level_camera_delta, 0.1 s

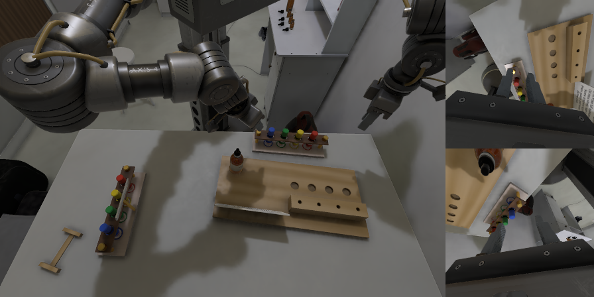R 78 483 411, 36 87 34, -69 0 72, 60. L 393 453 379, 0 100 0, -59 0 -81, 27. Base. Camera 666, -1 84 54, 100 1 0

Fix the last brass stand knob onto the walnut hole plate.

R500484500500500500500 L500500500500500500500
